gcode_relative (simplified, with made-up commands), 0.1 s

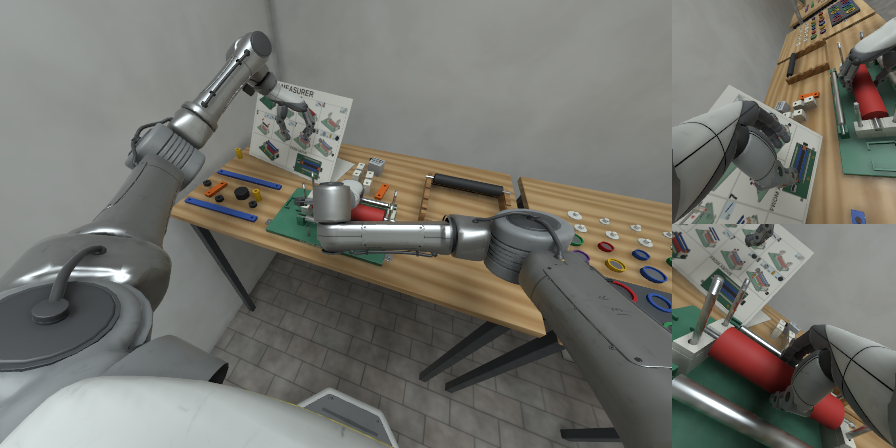R 619 178 58, 28 0 -96, 96 0 28, 43, tips 14 20 134, 25 79 136, 7 80 136, -11 80 131. L 760 403 183, 0 0 -100, -50 87 0, 40, tips 14 -23 134, 25 -79 135, 6 -79 135, -12 -79 131. Base. Camera 132 31 540, 63 24 -74, 35 -94 0

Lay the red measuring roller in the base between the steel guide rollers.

T1 G91 G1 X0.8 Y-0.3 Z-1.9 A0.0 B0.0 C0.0 S28.0
T1 M100 (thumb) -3.0 -24.0 15.0
T1 M100 (index) 1.8 14.8 6.4
T1 M100 (middle) 0.7 8.5 2.7
T1 M100 (ring) -0.1 4.1 1.4
T2 G91 G1 X-0.3 Y0.0 Z0.3 A0.0 B0.0 C0.0 S40.1
